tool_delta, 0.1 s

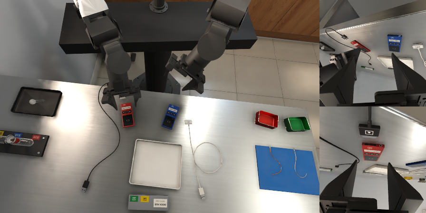R -95 551 214, 14 72 -68, 98 0 20, 62. L 72 486 279, -53 76 -37, 82 34 -47, 75. Camera 588, 4 93 36, 100 -4 0

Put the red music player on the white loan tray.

R500500502 L500500500500500500500
